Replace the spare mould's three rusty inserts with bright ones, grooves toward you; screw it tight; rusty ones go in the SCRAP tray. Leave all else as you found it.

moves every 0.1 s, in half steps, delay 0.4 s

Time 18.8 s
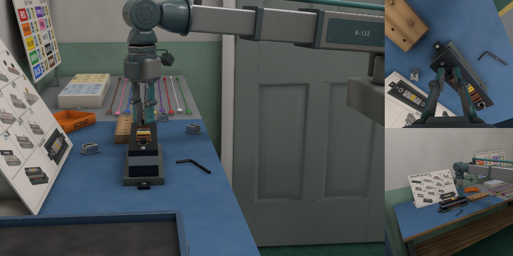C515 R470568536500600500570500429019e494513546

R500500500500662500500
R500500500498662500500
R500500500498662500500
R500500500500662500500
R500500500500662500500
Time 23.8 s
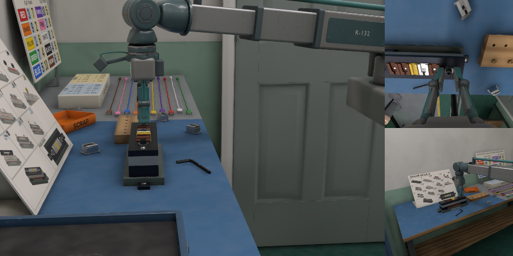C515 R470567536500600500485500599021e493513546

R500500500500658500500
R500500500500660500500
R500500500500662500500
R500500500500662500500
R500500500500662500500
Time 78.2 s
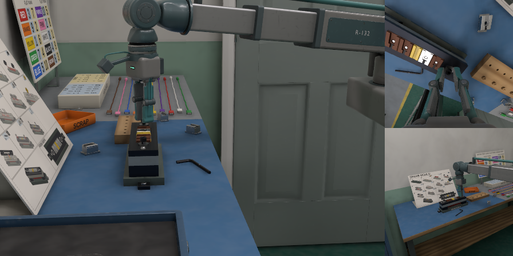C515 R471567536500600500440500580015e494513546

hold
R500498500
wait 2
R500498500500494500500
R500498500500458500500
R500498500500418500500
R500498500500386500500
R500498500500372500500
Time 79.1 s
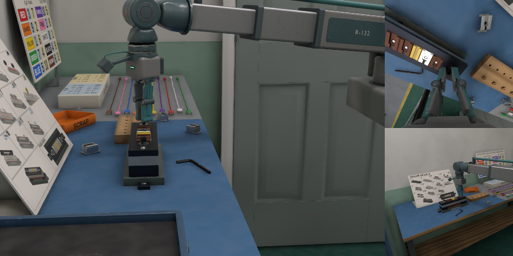C515 R471567536500600500440500580012e494512546

R500500498500368500500
R500500498500366500500
R500500500500366500500
R502500498500364498500
R502500500500364500500
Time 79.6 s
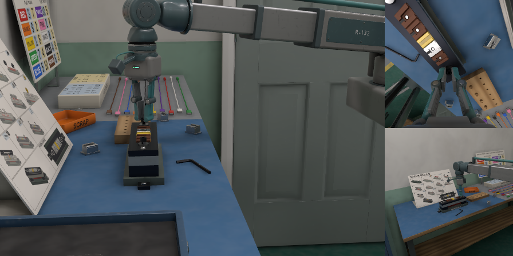C515 R470566537500600500408500539012e494512546

R502500500500366500500
R502500500500378500500
R502500500500394500500
R500500500500426500500
hold
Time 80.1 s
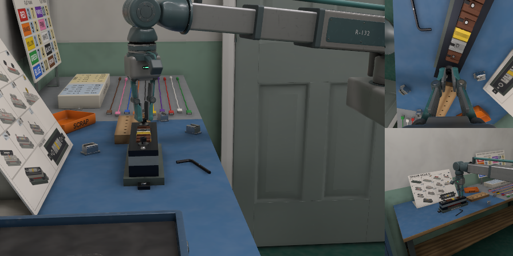C515 R470566536500600500419500442011e494512546

hold
hold
hold
hold
R500500500500500500510
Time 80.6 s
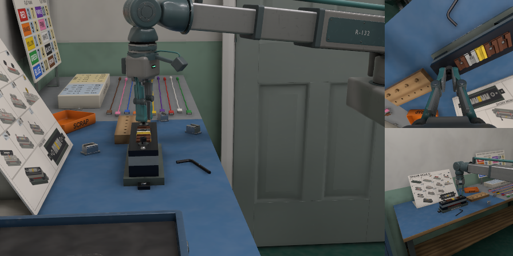C515 R471566536500600500462499407012e494512546

R500500500500500500508
hold
hold
R500488492500510500500
R501468478500532500500
R504458456500564500500
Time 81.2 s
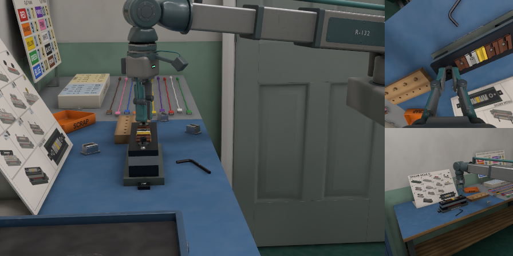C515 R471566536500600500464499407021e494512546

R506466432500596500500
R509484414500622498500
R507496406500634498500
R509498402500640500500
R509498402500642500500
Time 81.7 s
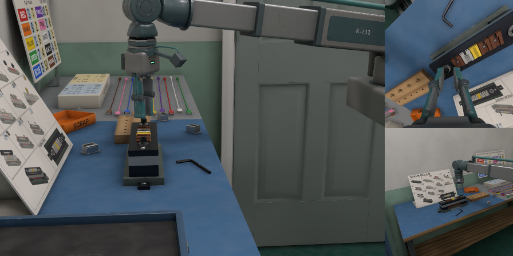C515 R471563534499600500451499413020e494509543

R509498402500642500500
R507500402500642500500
R507510412500630500500
R506528426500606500500
R505538450498574500500
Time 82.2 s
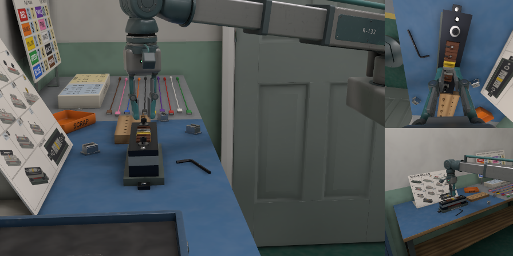C515 R473560514500600500400500493020e494507523

R502538472498542500500
R501526490
hold
R500506500500500500480
hold
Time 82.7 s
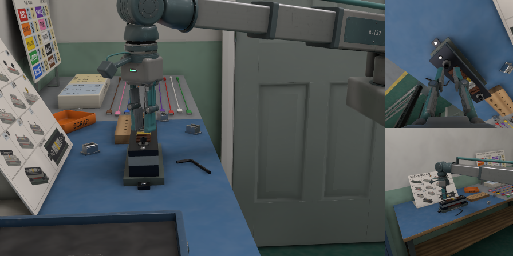C515 R474564499500600500421500561020e494510512

R500500500
hold
hold
hold
hold
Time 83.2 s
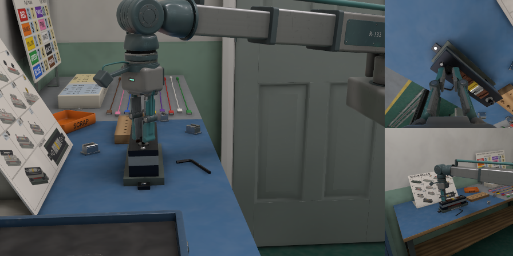C515 R474567498500600500426500567013e494512511

hold
R500498500
hold
R500496500
R500498500500494500500
R500498500500460500500
R500498500500418500500
R500498500500386500500
R500500500500372500500
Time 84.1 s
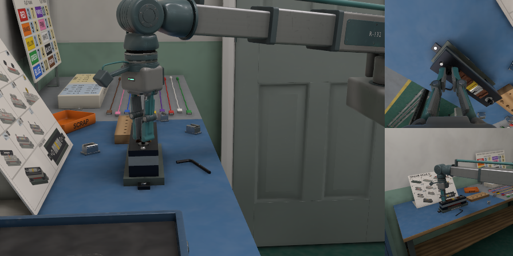C515 R474567498500600500426500567012e494512511

R500500500500368500500
R500500500500366500500
R500500500500366500500
R500500500500364500500
R500500500500364500500
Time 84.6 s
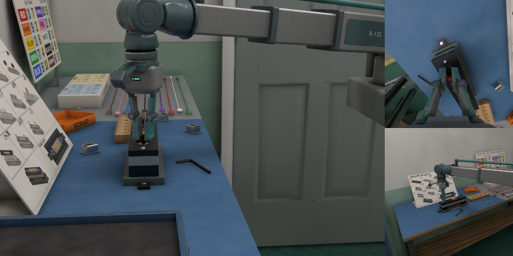C515 R474566498500600500401500512012e495512511

R500500500500366500500
R500500500500378500500
R500500500500394500500
R500500500500428500500
hold
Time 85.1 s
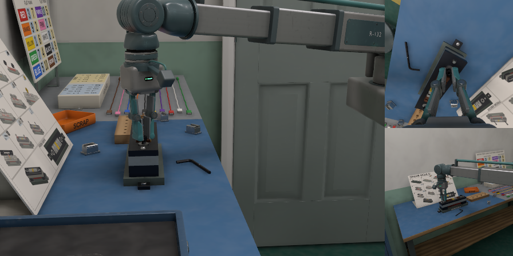C515 R474566498500600500425500434012e495512511

hold
hold
hold
hold
R500498500500500500510
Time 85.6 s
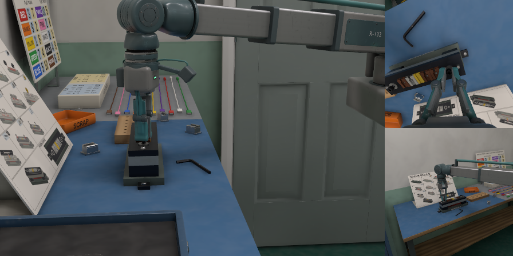C515 R474566498500600500481500402012e495512511

R500498500500500500508
hold
R502500500
R500492504500510500540
R499474514500530500540
R498468530500556500540
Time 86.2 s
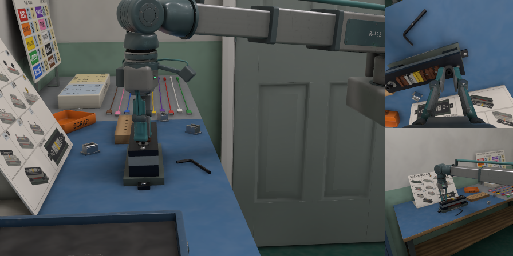C515 R474566498499600500482500402020e495512511

R495478546500586500540
R495498556500606500536
R495510562500618500500
R495514562500622500500
R494516564500624500500
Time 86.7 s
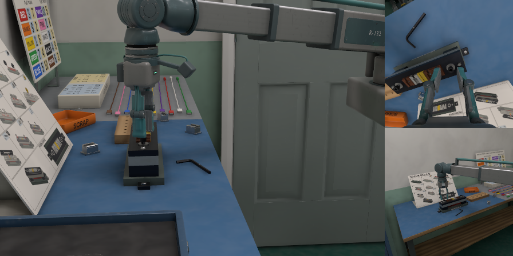C515 R474563500500600500465500406047e495508514

R495526556500610500500
R498542542500584500500
R499550526500554500500
R499544514
R500530506500510500460
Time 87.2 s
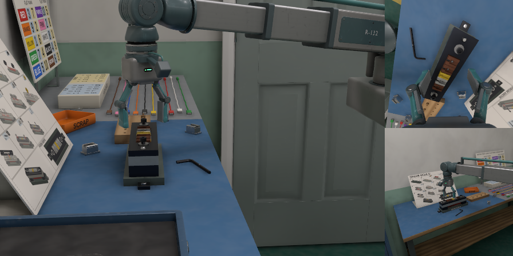C515 R472564511500600500411500454076e494510523

R500516502500502500460
R500506500500500500460
R500502498500500500460
R500500498500500500460
R502500500500500500490
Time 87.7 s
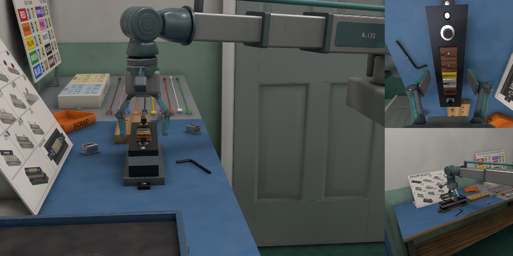C515 R472572517500600500400500492076e494517528

R502500500500500500490
R502500500500500500490
hold
hold
hold
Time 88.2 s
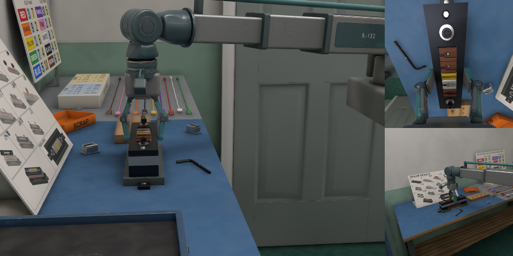C515 R472573517500600500400500492058e494518529

hold
R502496500
R502490500
R502484500
R502480500
R502480500
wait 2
R502494500
R502500500
R502504500
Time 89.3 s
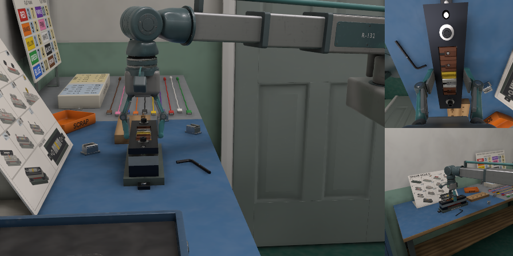C515 R472572517500600500400500492057e494516529

R502510500
hold
hold
hold
R502500500500500500518
hold
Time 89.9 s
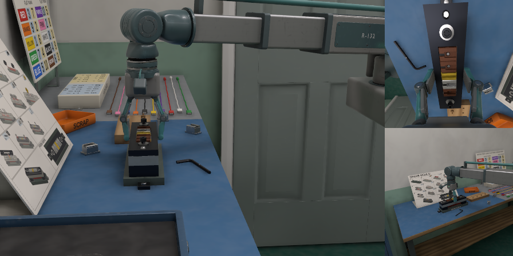C515 R472573517500600500400500492058e494518529

hold
hold
hold
hold
R500484500500502500460
R500456504500506500460
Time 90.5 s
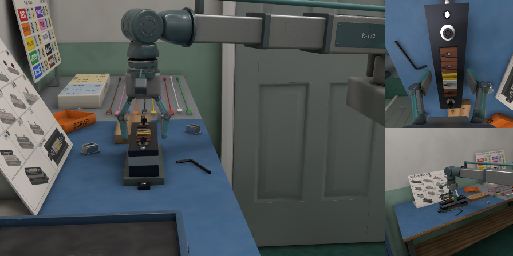C515 R472573517500600500400500492076e495518528

R497438520500532500460
R495440548500572500460
R494456574500608500460
R493470590500630500467
R493488586500624500500
R494512572500606500500
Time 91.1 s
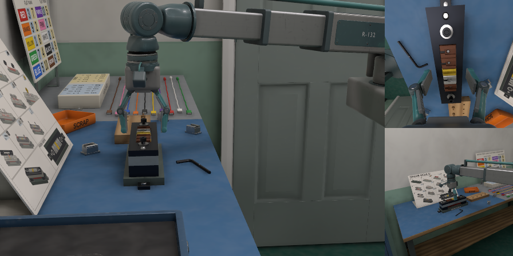C515 R472568518500600500400500496066e494513529

R495530548500574500500
R496534528500542500500
R499524510
R500512502500506500500
R500504500500502500480
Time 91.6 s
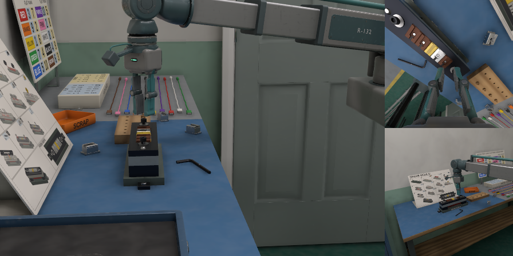C515 R471562533500600500426500567020e494509543

hold
hold
hold
hold
hold
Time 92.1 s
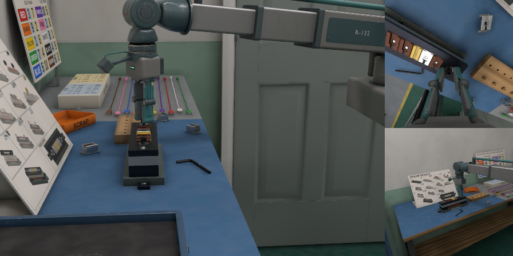C515 R471567536500600500440500580020e494512546

hold
hold
hold
R500498498
hold
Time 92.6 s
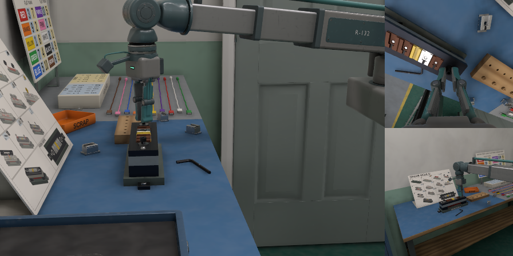C515 R470567536500600500440500580012e494513546

R500496498500492500500
R500496498500458500500
R500496498500418500500
R502496500500386500500
R502496500500370500500
R502498500500366500500
R500500500500364500500
R502500500500366500500
R502500500500366500500
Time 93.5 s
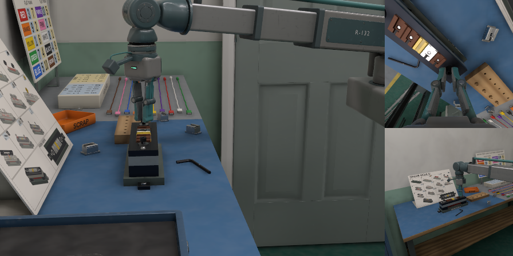C515 R470567536500600500417500556012e494512546

R502500500500366498500
R502498498500366498500
R502498500500376498500
R502498500500394500500
R502500500500428500500
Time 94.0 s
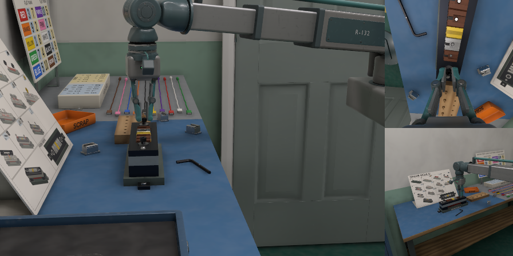C515 R470566536499600500406499467011e494512546

hold
hold
hold
hold
hold
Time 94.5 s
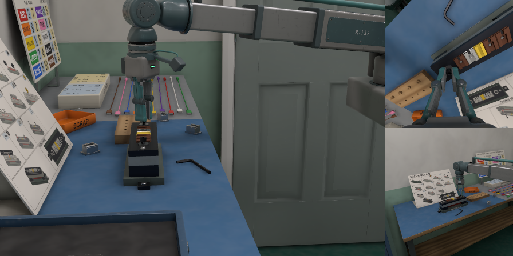C515 R470566536500600500458500409011e494512546

R502500500500500500510
R502500500500500500508
hold
hold
R500488492500514500500
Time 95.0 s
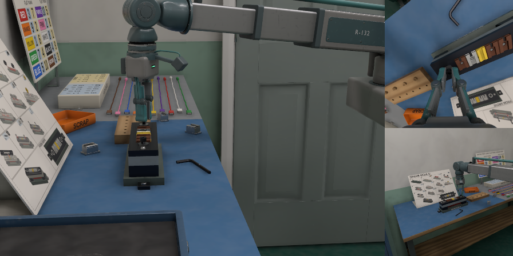C515 R470566536500600500465500407011e494512546

R501468476500534500500
R505458454500564500500
R506468432500596500500
R507484416500622498500
R507496406500636500500
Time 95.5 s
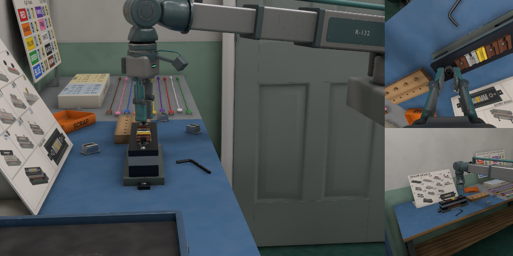C515 R471565535499600500459500409020e494511545

R507498402500640500500
R509498402500642500500
R507498402498642500500
R507500402498642500500
R507510412498630500500
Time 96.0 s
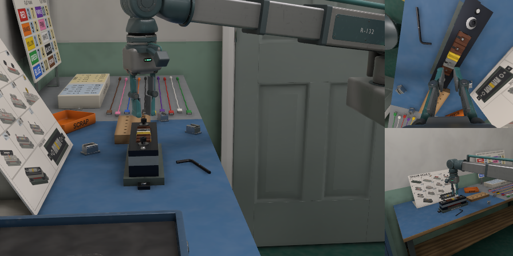C515 R472561521500600500410500456020e494507534

R508528426500606500500
R505538450500574500500
R504536472
R501524490500518500500
hold
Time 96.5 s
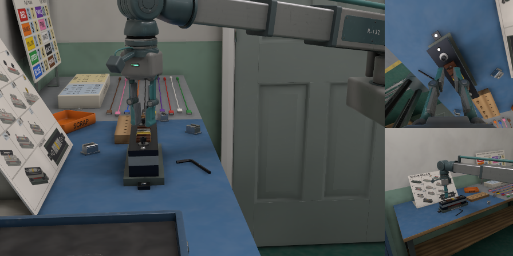C515 R473562501500600500415500553020e494508514

R500506500500502500480
hold
hold
hold
hold
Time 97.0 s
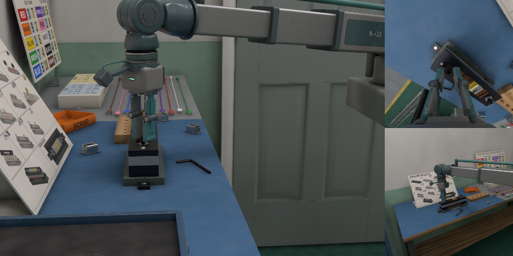C515 R474567497500600500426500567020e495512511

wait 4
R502498498
hold
R502498498498492500500
R502496498498458500500
R502496498500418500500
R500496498500386500500
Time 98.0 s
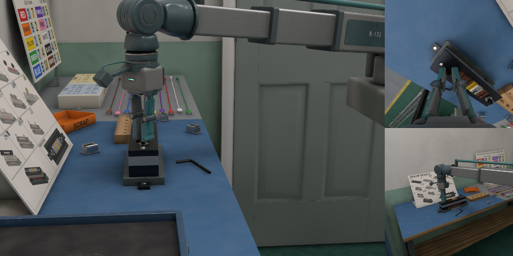C515 R474567498500600500426500567012e495512511

R500496498500370500500
R502496498500366500500
R502496498500362500500
R502498500500362498500
R502498500500362498500
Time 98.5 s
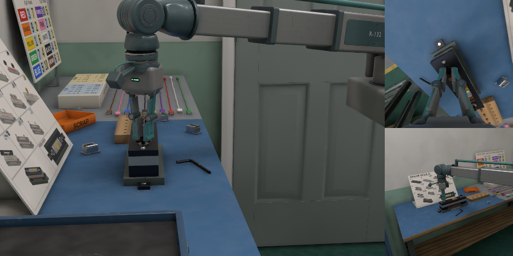C515 R473567498499600500405499531011e495512511

R502500500500364498500
R502500500500366500500
R502500500500378500500
R502500500500394500500
R502500500500428500500
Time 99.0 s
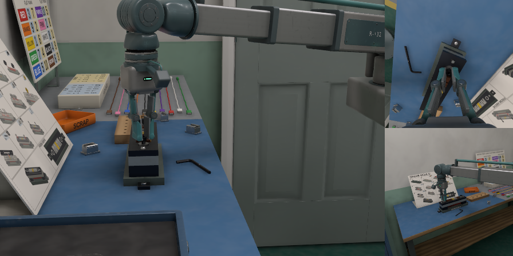C515 R473566497500600500419500442012e495512511

hold
hold
hold
hold
hold
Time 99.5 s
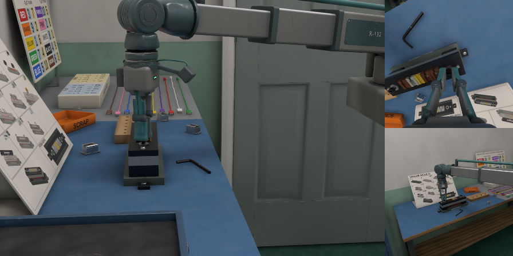C515 R474566497499600500479500402012e495512511

R502498500500500498510
R502498500500500498508
hold
R500500500
R498492506500512500540
R497474516500530500540
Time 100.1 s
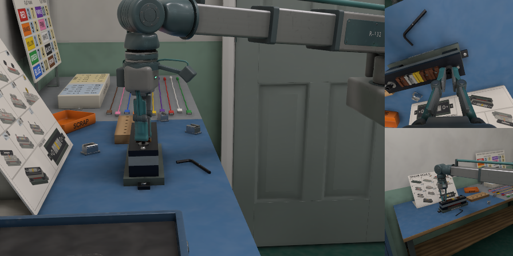C515 R474566497500600500483500402016e495512511

R496468530500556500540
R496478544500586500540
R495498556500606500537
R495510562500618500500
R496514564500622500500
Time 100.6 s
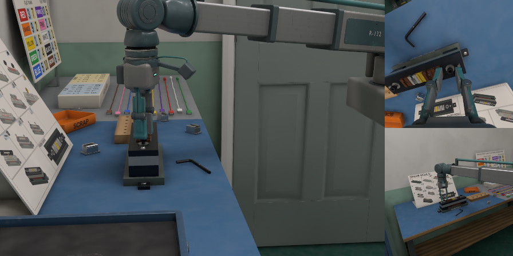C515 R474564499500600500474500403033e495511512

R494516564500624500500
R495526556500610500500
R496542542500584500500
R499548526500554500500
R499544512
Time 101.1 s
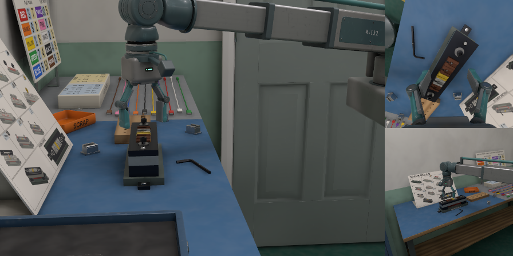C515 R473564511500600500411500454076e494510524

R500532504502510500460
R500516502502502500460
R500506500500500500460
R500502500500500500500
R500500500500500500460
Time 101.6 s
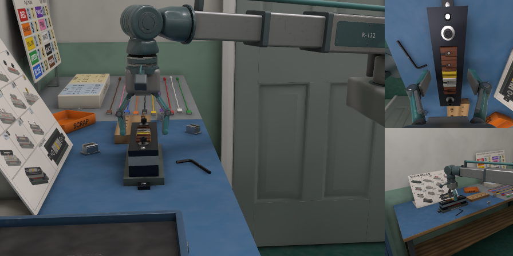C515 R472572517500600499400500491076e494516529

R502500500500500500460
R502502500500500500490
R502502500500500500490
R502502500500500500490
hold
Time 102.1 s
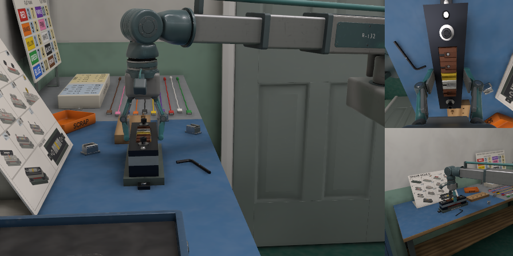C515 R472573517500600500400500492058e494518528

hold
hold
hold
R502496500
R502490500
R502484500
R502480500
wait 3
R502490500
hold
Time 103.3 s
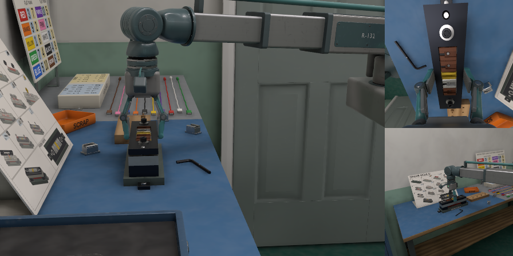C515 R472572517499600500400499492057e495517529

hold
R502498500
R502502500
R502508500
R502510500
hold
R502502500
hold
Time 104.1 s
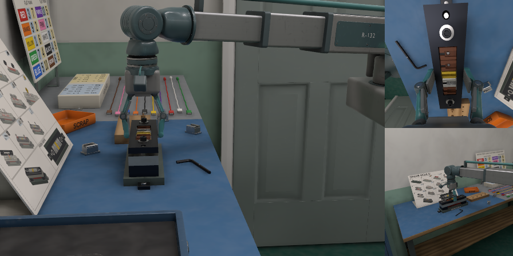C515 R472572517499600500400499492057e495516529

hold
R502502500500500500518
hold
hold
hold
hold
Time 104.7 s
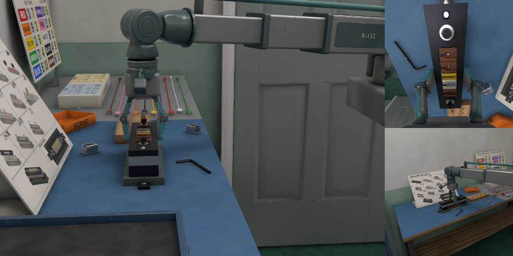C515 R472573517500600500400500492059e494518528

hold
R500482502500502500460
R500454504500506500460
R497436522500532500460
R495440548500572500500
R494458574500608498460
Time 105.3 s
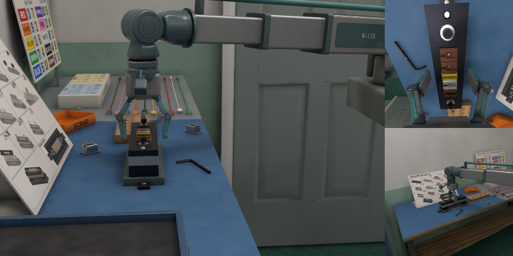C515 R472573517500600500400500492076e495518529

R493470588500630500463
R493488584500624500500
R494512572500606500500
R495528550500574500500
R496532528500542500500
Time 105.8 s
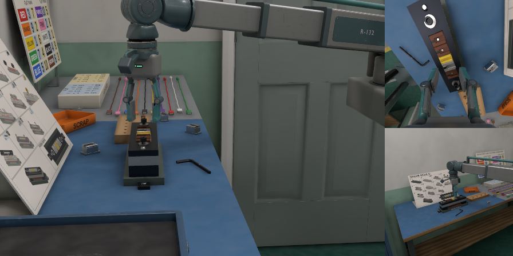C515 R471563525500600500405500531037e494510534

R499524510
R500514502500506500500
R500506500500502500480
hold
hold
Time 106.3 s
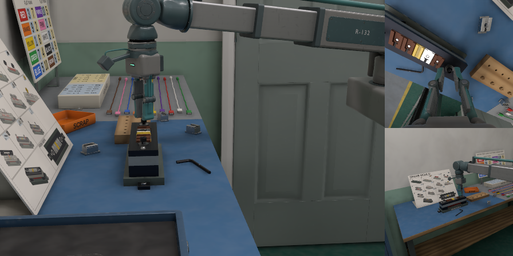C515 R471566536500600500439500579020e494511545

hold
hold
hold
hold
hold
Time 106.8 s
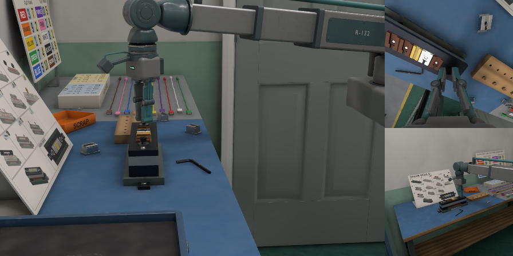C515 R470567536500600500440500580011e494513546

R500498498
hold
R500496498
R500496498500492500500
R500496498500454500500
R500496498500410500500
R500496498500374500500
R502496498500356500500
R502496498500352500500
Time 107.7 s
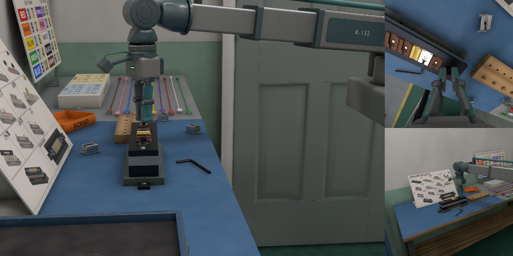C515 R470567536500600500439500580010e494512546

R502498500500350500500
R502498500500350500500
R502498500500352498500
R502498500500364498500
R502498500500382498500
